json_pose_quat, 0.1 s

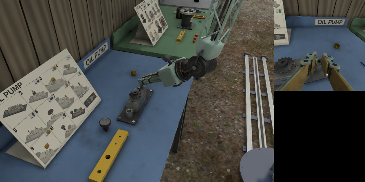R 864 183 90, 77 -29 -57, -35 -94 0, 21. Camera 581 1038 700, 28 -75 -60, -94 -35 -1
{"arm": {"position": [0.864, 0.183, 0.090], "rotation": [0.083, 0.872, -0.157, 0.455], "gripper": 0.021}}

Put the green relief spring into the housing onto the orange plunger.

{"arm": {"position": [0.864, 0.183, 0.093], "rotation": [0.083, 0.873, -0.157, 0.455], "gripper": 0.027}}
